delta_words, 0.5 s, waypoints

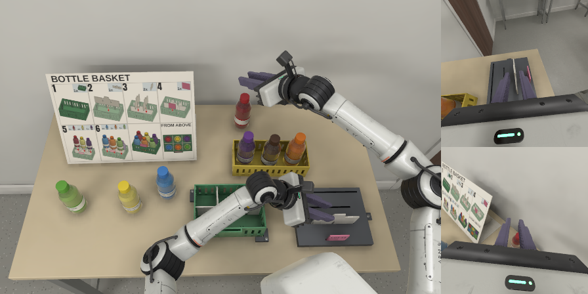R 96 726 666, -51 55 66, 79 0 61, 22. L 318 897 343, 78 62 2, 3 -1 -100, 26. Base. Camera 1812, 2 85 52, 100 -3 0

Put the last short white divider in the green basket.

R right 0 L right 19 down 42 near 2 tipaway 1 cw 1
